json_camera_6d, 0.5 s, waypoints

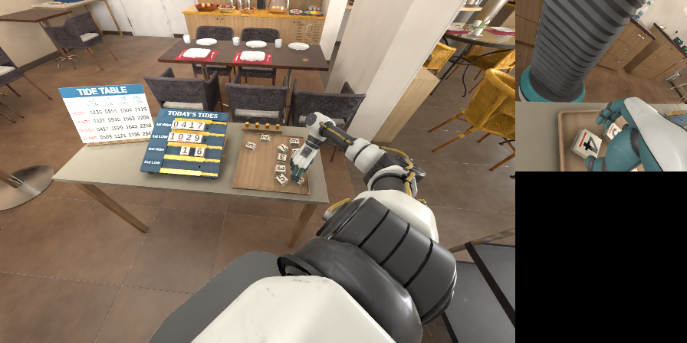R 190 13 780, -2 62 78, -69 55 -46, 50, tips 15 14 124, 24 79 125, 7 80 125, -10 40 66, -21 39 60. Base. Head -40 50. Camera 674, 1 -62 -78
{"arm": {"position": [0.190, 0.013, 0.780], "rotation": [0.719, 0.552, -0.422, -0.694, 0.552, -0.461], "gripper": 0.050, "thumb": [0.015, 0.014, 0.124], "index": [0.024, 0.079, 0.125], "middle": [0.007, 0.080, 0.125], "ring": [-0.010, 0.040, 0.066], "little": [-0.021, 0.039, 0.060]}, "base": [0.000, 0.000, 0.000], "head": [-0.698, 0.872]}

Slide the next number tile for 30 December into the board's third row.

{"arm": {"position": [0.186, 0.034, 0.814], "rotation": [0.725, 0.546, -0.419, -0.688, 0.556, -0.466], "gripper": 0.050, "thumb": [0.015, 0.013, 0.125], "index": [0.024, 0.080, 0.125], "middle": [0.007, 0.080, 0.125], "ring": [-0.010, 0.040, 0.066], "little": [-0.022, 0.040, 0.059]}, "base": [0.000, 0.000, 0.000], "head": [-0.695, 0.870]}
